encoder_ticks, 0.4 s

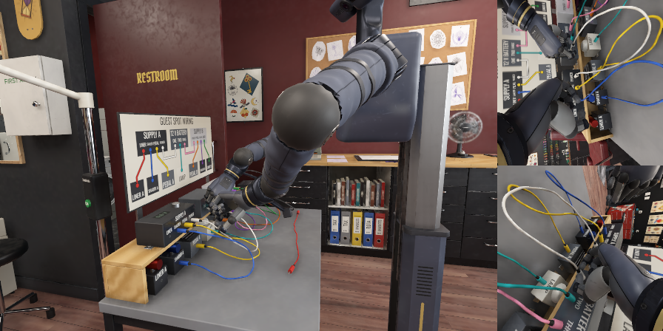R joints 56 18 -87 86 35 -45 -24, 557 44 128, 58 -16 -80, 0 98 -19, 2, tips 17 35 106, 19 57 108, 6 45 63, -10 43 56, -22 42 51. L joints 52 62 -105 121 -27 -54 47, 466 241 147, 62 40 -68, -59 80 -7, 7, tips 18 -31 107, 18 -63 108, 6 -43 74, -10 -40 66, -21 -39 59. Torso joints 853. Base. Camera 180 901 435, 26 -95 -16, -96 -26 -3
2683,2250,1059,3025,2443,1541,1779,2,17,35,106,19,57,108,6,45,63,-10,43,56,-22,42,51,2635,2750,858,3425,1742,1432,2584,7,18,-31,107,18,-63,108,6,-43,74,-10,-40,66,-21,-39,59,853,0,0,2048

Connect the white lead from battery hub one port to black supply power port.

2697,2238,1056,2984,2518,1554,1741,0,18,39,105,19,52,106,6,44,63,-11,42,56,-21,42,51,2635,2750,858,3425,1742,1432,2584,8,18,-31,106,17,-63,108,6,-44,73,-10,-40,66,-21,-39,59,853,0,0,2048
